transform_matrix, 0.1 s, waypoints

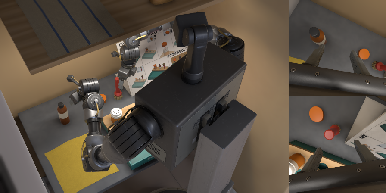R 538 -153 958, 14 7 -99, 35 -94 -2, 82. L 599 96 980, 54 -1 -84, -3 -100 -1, 66. Base. Camera -376 665 2306, 44 -46 -77, -72 -69 1
right matrix: 0.926 0.350 0.140 0.538 0.344 -0.937 0.069 -0.153 0.155 -0.016 -0.988 0.958; gripper: 0.082
left matrix: 0.843 -0.033 0.536 0.599 -0.035 -0.999 -0.007 0.096 0.536 -0.013 -0.844 0.980; gripper: 0.066
base: 0.000 0.000 0.000

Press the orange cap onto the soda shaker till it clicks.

right matrix: 0.893 0.415 0.172 0.569 0.406 -0.910 0.087 -0.111 0.193 -0.008 -0.981 0.949
left matrix: 0.814 0.037 0.579 0.619 0.026 -0.999 0.027 0.142 0.580 -0.007 -0.815 0.973
